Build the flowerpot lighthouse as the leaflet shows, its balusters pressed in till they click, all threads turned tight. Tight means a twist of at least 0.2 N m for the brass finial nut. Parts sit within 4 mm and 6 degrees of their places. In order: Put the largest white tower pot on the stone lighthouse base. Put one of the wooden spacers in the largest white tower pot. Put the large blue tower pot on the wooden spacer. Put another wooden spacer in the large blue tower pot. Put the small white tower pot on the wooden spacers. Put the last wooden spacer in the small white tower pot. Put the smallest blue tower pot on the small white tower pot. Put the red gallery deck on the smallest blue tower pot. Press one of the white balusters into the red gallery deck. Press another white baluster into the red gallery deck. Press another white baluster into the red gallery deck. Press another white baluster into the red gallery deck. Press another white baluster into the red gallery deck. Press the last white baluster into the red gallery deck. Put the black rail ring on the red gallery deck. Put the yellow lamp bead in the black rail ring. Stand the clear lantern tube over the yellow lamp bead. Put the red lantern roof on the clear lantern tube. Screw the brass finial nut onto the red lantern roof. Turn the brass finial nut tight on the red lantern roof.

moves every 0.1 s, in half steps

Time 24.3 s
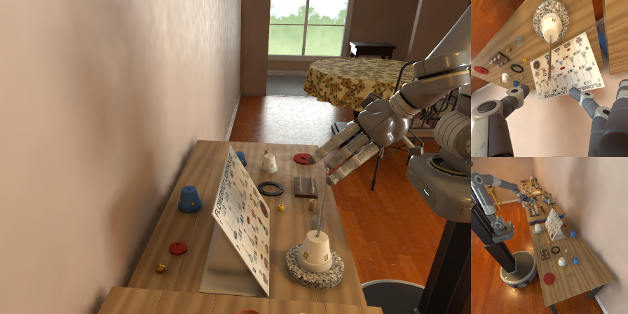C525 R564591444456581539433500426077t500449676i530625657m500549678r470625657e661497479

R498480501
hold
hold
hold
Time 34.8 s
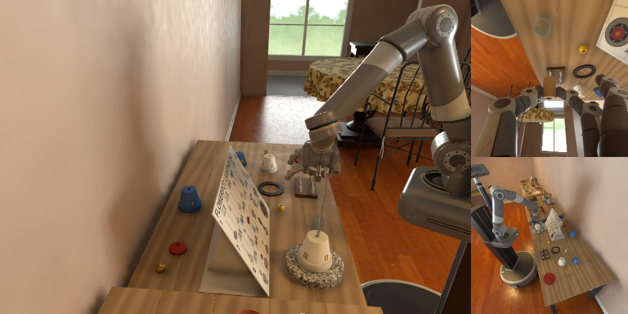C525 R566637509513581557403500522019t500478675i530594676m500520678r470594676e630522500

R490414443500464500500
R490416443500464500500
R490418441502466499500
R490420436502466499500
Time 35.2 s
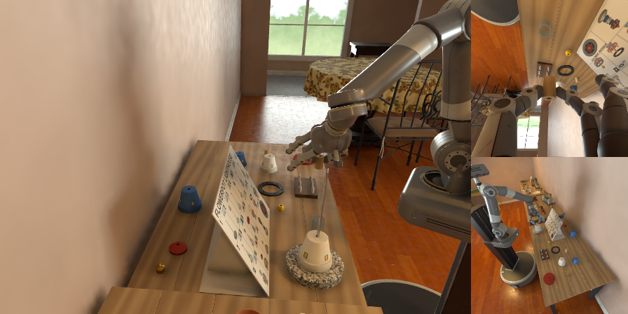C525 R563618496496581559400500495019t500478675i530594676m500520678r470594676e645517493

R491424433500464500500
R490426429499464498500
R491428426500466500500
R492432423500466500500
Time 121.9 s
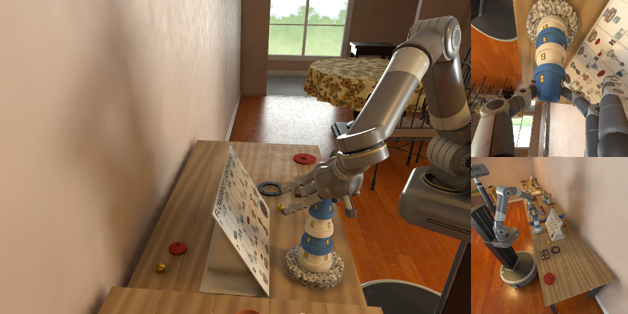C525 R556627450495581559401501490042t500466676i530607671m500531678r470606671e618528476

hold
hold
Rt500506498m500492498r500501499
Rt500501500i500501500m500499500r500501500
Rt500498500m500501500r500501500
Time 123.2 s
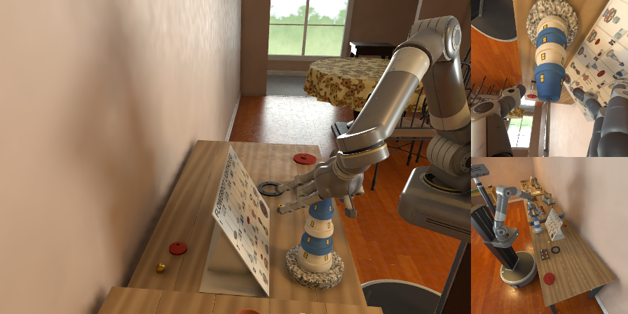C525 R556627450495581559400501490094t500441676i530621661m500558678r470617664e619528476

Ri500504496m500502500r500508493
hold
Rr500503497
R501496495t500499500r500505496
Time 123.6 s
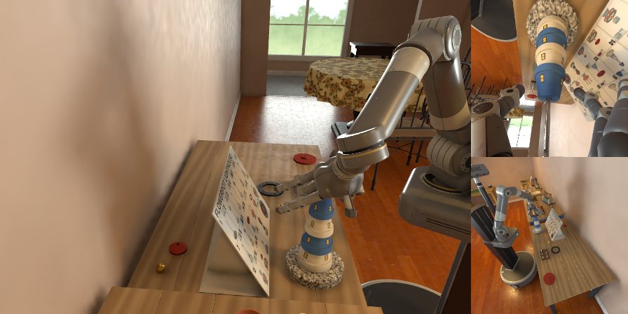C525 R556627450495581559400501490096t500440676i530624658m500559678r470620661e619528476

R501486483i500501499
R503470482r500503497
R505456492498502501500r500504496
R504448523496504500500
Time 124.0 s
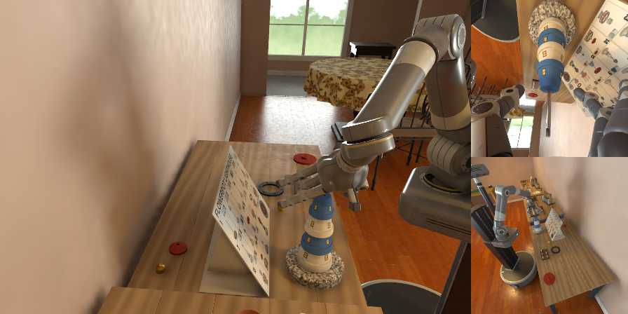C525 R557620448495581558400500491096t500439676i530624657m500559678r470621661e621527476

R503448563492506498500r500503497
R501454592490506499500r500503497
R503462603490508499500
R504474605490510499500r500503497
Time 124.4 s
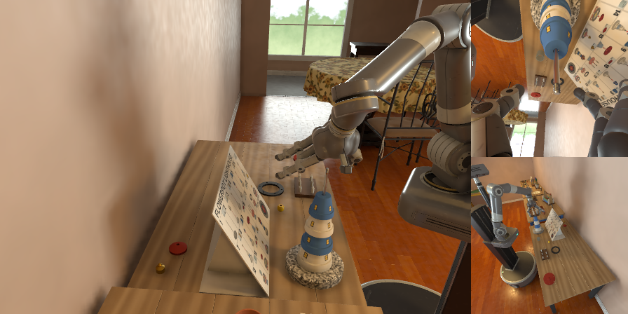C525 R557610467499586552400501496096t500439676i530624657m500559678r470619662e633520485

R503486607488512500500
R505496611488514500500r500503497
R507504610487514501500r500503497
R507512610487516501500r500506494
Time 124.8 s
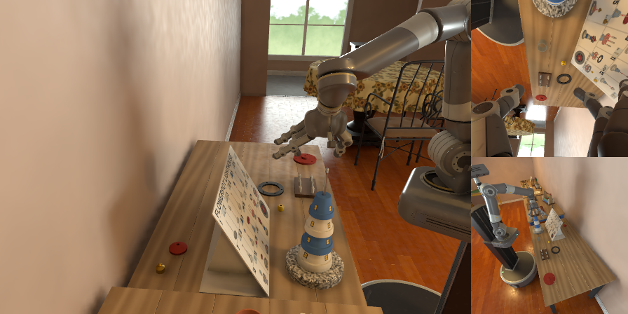C525 R558610491503590542400501506096t500439676i530624657m500559678r470617663e645517490

R509516609487518501500
R509522609485518502500
R510526608486518504500
R510528608486518504500
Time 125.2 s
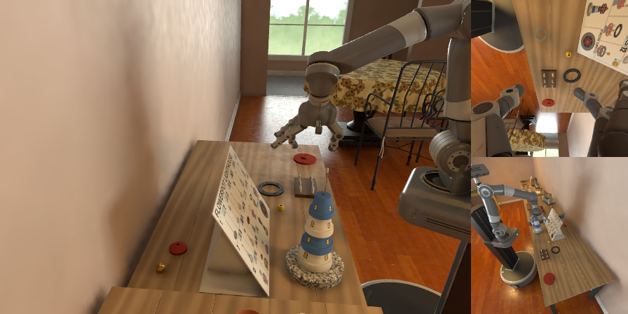C525 R561616515507595531402501520096t500439676i530624657m500559678r470619662e648516494

R511530605486518504500
R511530605487520505500
R511528605487520505500
R509528606485520506500
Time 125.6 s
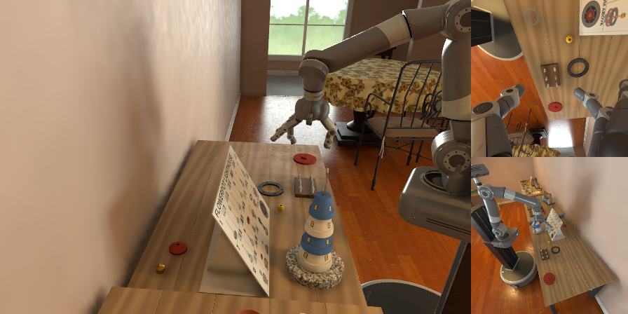C525 R563622538508598519406501534096t500439676i530624657m500559678r470619662e646517499

R510530608486520508500
R513530608486522508500
R514528606486522508500
R513530604486522508500
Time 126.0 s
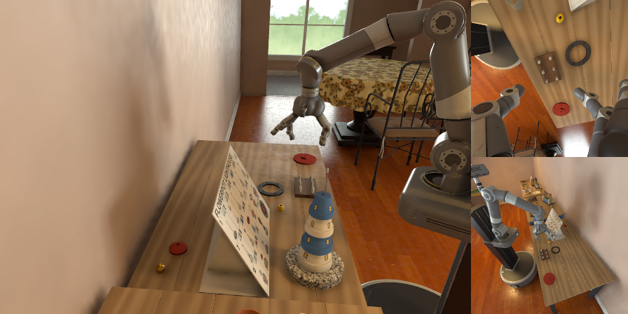C525 R565629562505600507413501549096t500439676i530624657m500559678r470619662e640520508

R515534603489520509500
R516538602491518508500
R520540600492516507500
R520544597494512506500
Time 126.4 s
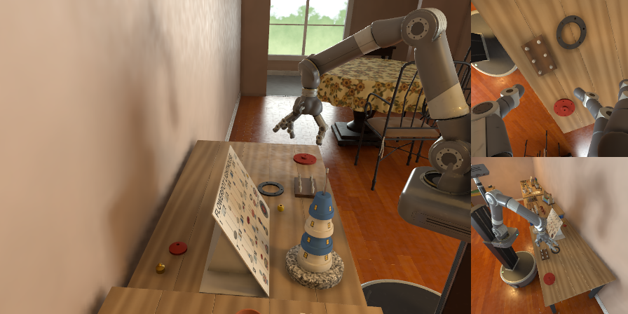C525 R568637581501600499420501560096t500439676i530624657m500559678r470619662e633525521

R522546596499510505500
R521548594500508504500
R522550592
R523554591500502500500
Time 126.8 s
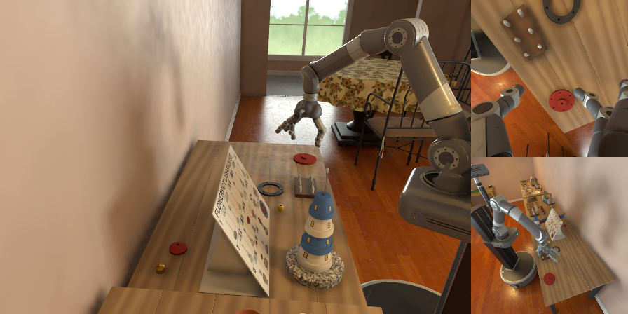C525 R573647602498600497423501564096t500439676i530624657m500559678r470619662e628533535

R525556590502502499500
R524558588504502500500
R525558585504500500500
R522556580
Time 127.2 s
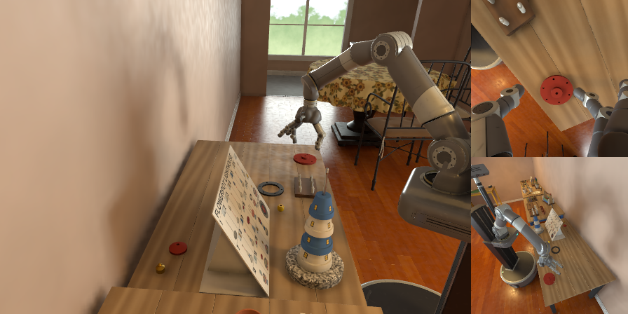C525 R579662624499600498424501565096t500439676i530624657m500559678r470619662e625544550

R519552572504500500500
R516546558
R511540542
R506536526502500499500
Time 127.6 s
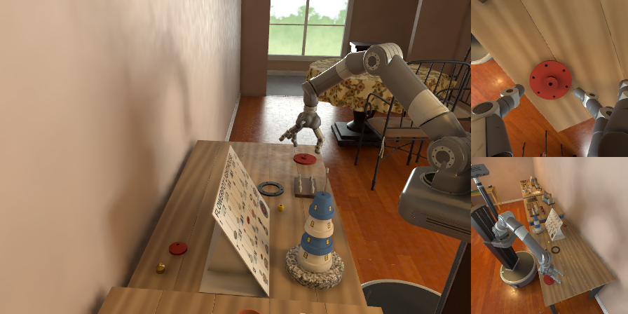C525 R582672636500600499424500565096t500439676i530624657m500559678r470619662e623555560

R502530511
R500520500
hold
hold
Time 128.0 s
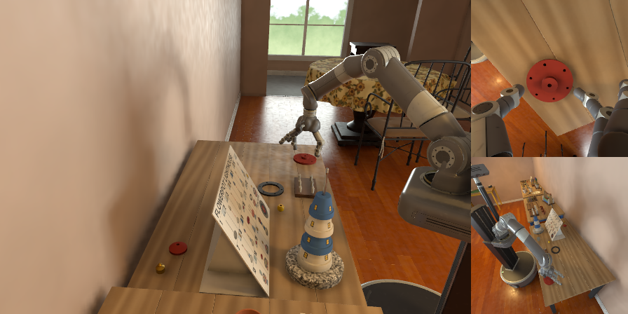C525 R582675637500600499424500565096t500439676i530624657m500559678r470619662e622557561

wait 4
R502502499
hold
R500500500
hold
hold
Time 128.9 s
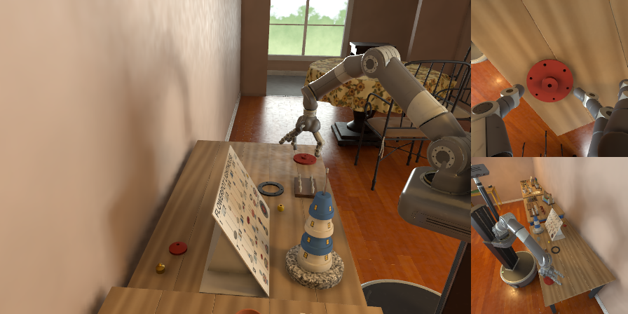C525 R582676637500600500424500565096t500439676i530624657m500559678r470619662e622557561

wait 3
R500502500
R502506499
R504510500
R503512501
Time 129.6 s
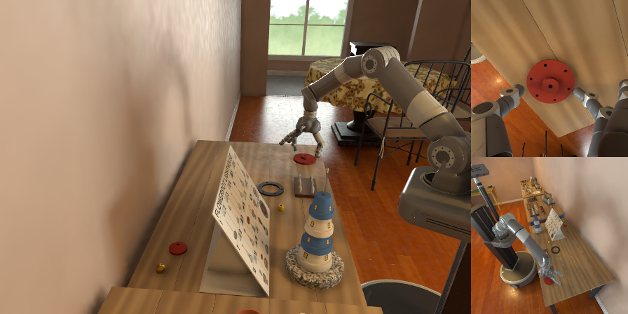C525 R583677637500600500424500565096t500439676i530624657m500559678r470619662e622558561

R500512500
R500510500
R500510500
R500510500
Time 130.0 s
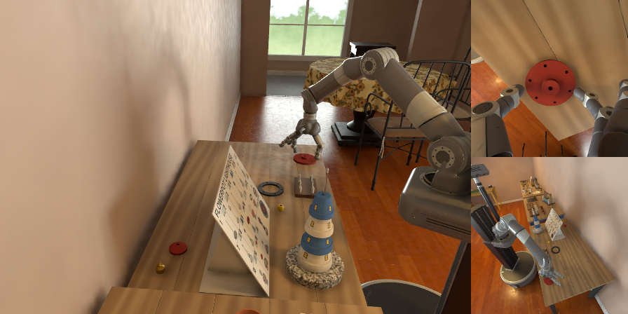C525 R583680637500600500424500565096t500439676i530624657m500559678r470619662e622559562

R500512500
R500512500
R500510500
R500510500
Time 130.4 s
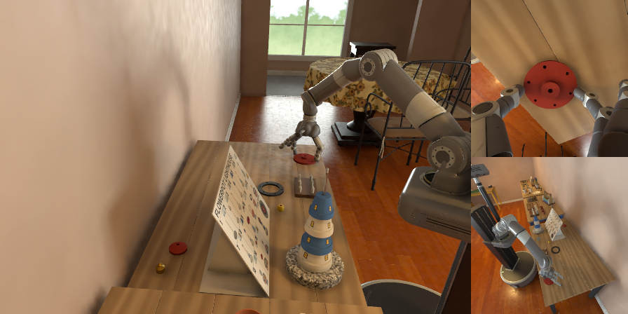C525 R583682637500600500424500565096t500439676i530624657m500559678r470619662e622560563

R502510499
R502510499
hold
R500500500
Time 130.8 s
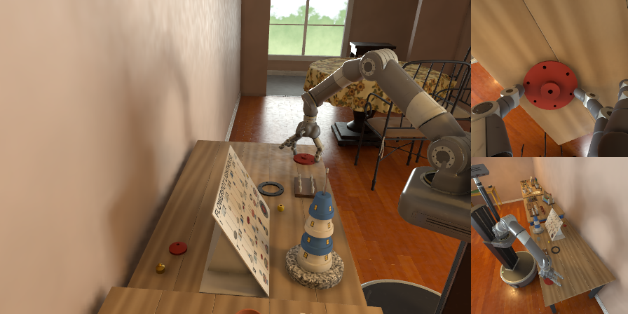C525 R583683637499600500424499565097t500439676i530624657m500559678r470619662e622560563

hold
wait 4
Rt500505500m500495500
R502500499
Rm500495500
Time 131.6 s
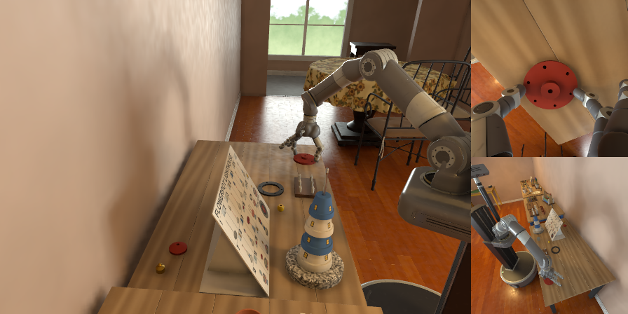C525 R583682637500600500424500565092t500442676i530624657m500557678r470619662e622560563

Rm500494500
Rt500502500m500494500
R500502500m500499500
Rt500503500
Rt500505500
hold
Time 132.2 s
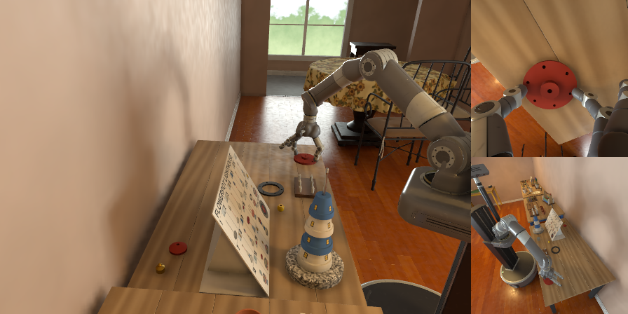C525 R583682637500600500424500565086t500446676i530624657m500555677r470619662e622560563

Rt500505500
Rt500505500
Rt500505500
Rt500505500
Rt500505500
Rt500505500
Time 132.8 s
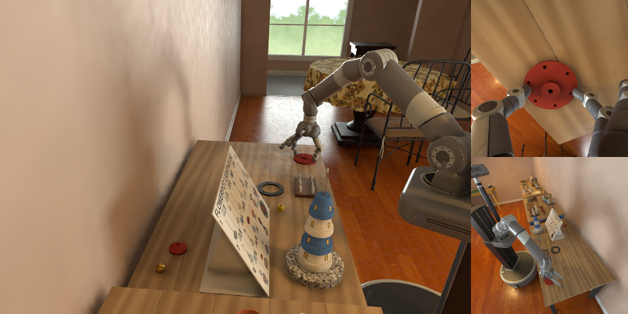C525 R583682637500600500424500565081t500452676i530624657m500556677r470619662e622560563

Rt500503500i500499501m500493501r500505495
Rt500507499i500495505m500484500r500502498
Rt500513498i500493506m500475498r500498501
Rt500514498i500493506m500475498r500495504
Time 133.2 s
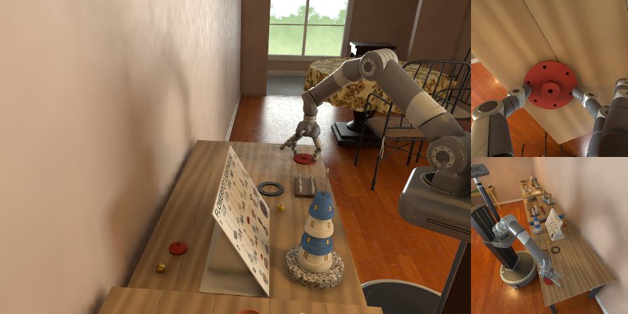C525 R583682637500600500424500565081t500452676i530620661m500556678r470615665e622560563

Ri500492506r500495504
Ri500492506r500497502
Ri500492506r500497502
Ri500492505
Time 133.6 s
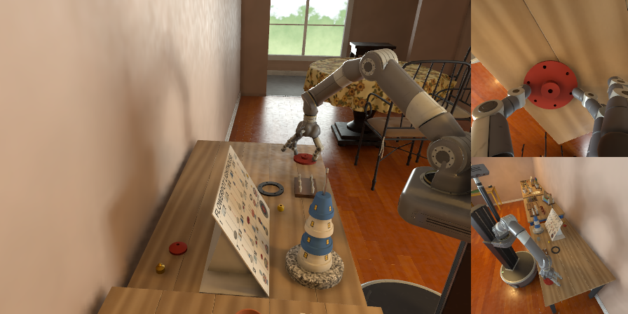C525 R583682637500600500424500565081t500452676i530611668m500556678r470609669e622560563

R500496500i500492505r500497502
R500482500i500493504r500497502
R498464492500498500500i500493504
R494450478500492500500
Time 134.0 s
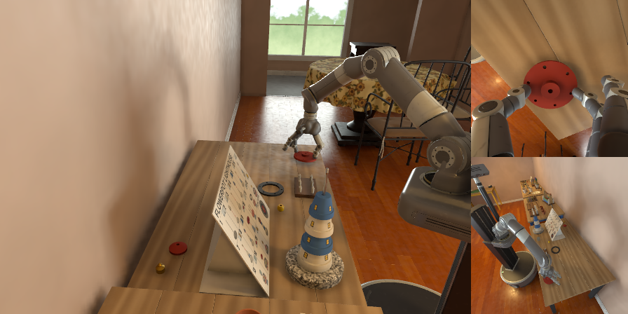C525 R583677635500600500423500564081t500452676i530602673m500556678r470607671e622558562

R490442459500486500500i500495502
R486436441500482500500
R483432429500476500500i500497501
R482430422499474498500i500496502
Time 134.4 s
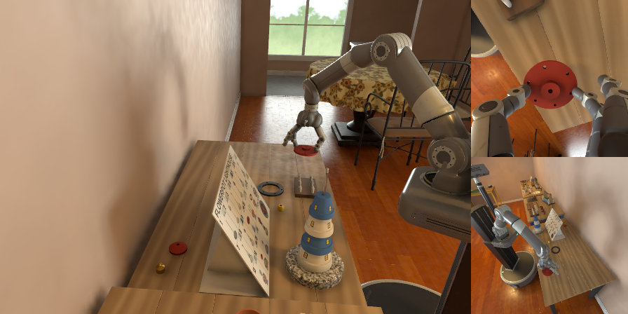C525 R580663622499600501414499551081t500452676i530598675m500556678r470606671e625545552

R483432420499472498500
R481434413499472498500
R483438412499470498500
R483440412497468499500
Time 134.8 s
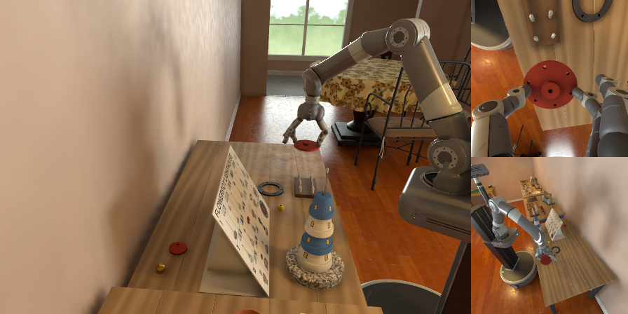C525 R576649603500600501405500530081t500452676i530595677m500556678r470606671e630533537

R482442411497468499500
R483444408499468498500
R483446408499466498500
R484448407497466499500
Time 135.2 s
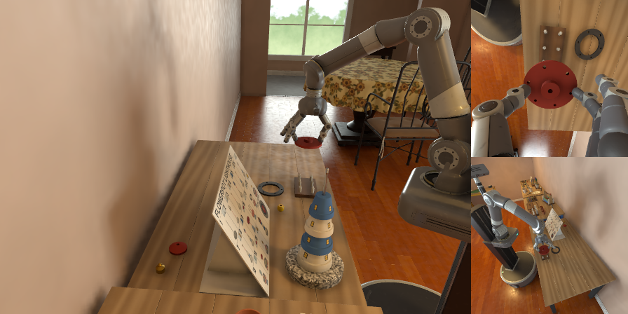C525 R572637583500600501400500505081t500451676i530594677m500555678r470606671e637524524

R484450407497466499500
R484452402499464498500
R484452402499464498500
R485454404497464499500
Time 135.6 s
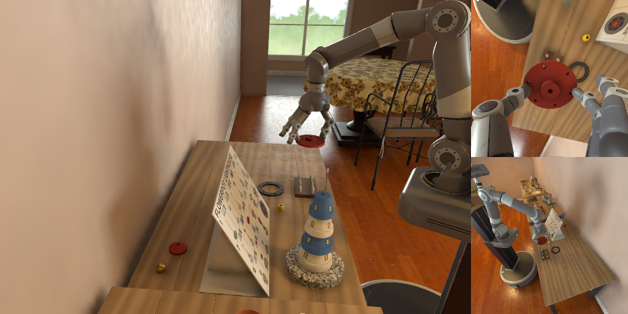C525 R569626562500600501402500478081t500451676i530594677m500556678r470606671e644519511

R485454404497464499500
R484454402500464500500
R484454402500464500500
R484456402497464499500
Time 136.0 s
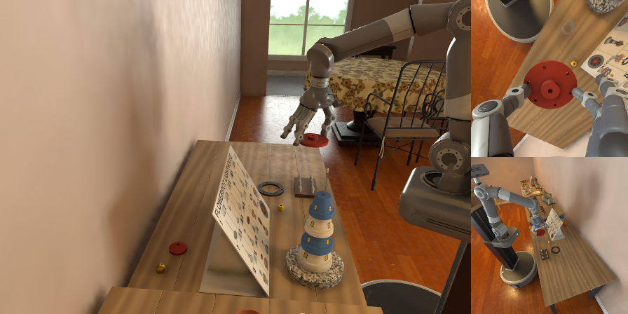C525 R566616540500600501412500452081t500451676i530594677m500556678r470606671e651516501

R483456405497464499500
R484456402499464498500
R483458401499464498500
R484460402497466499500
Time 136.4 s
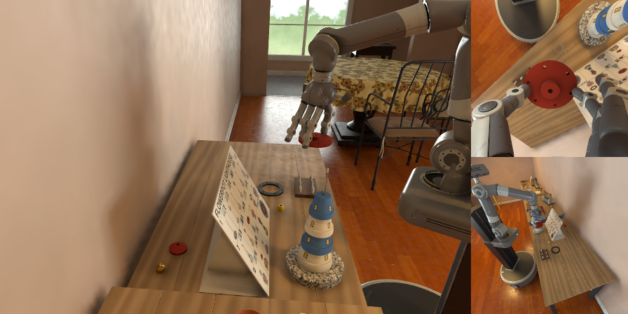C525 R563608521500600501427501432081t500451676i530594677m500556678r470606671e656515495

R485460404498466501500
R486460401498464501500
R487462399499464498500
R487466399499464498500
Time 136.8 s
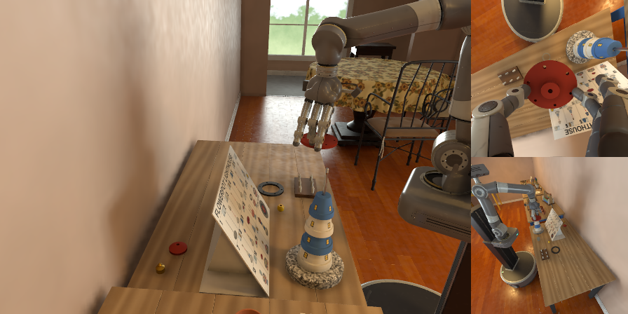C525 R560598496500600501451501413081t500451676i530594677m500556678r470606671e658515492

R487470399498464501500
R490474397498464501500
R492478396500466500500
R490484397500466500500
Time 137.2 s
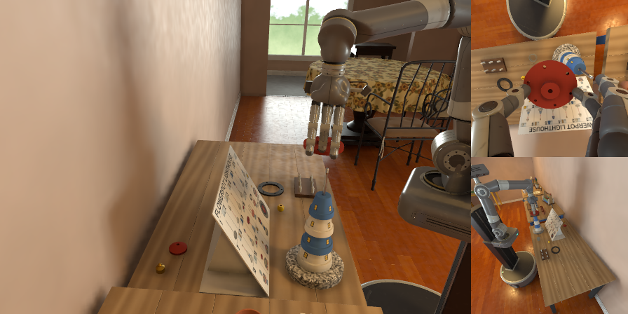C525 R558593476500600501473501404081t500451676i530594677m500556678r470606671e656515491

R493490402497468499500
R495494413497470499500
R496498426498476501500
R497506439498480501500
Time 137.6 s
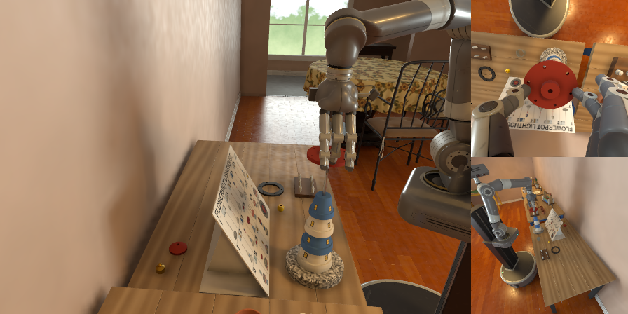C525 R557592455500600501497501400081t500451676i530594677m500556678r470606671e649516491

R499512459498486501500
R500520481
R501518497
hold
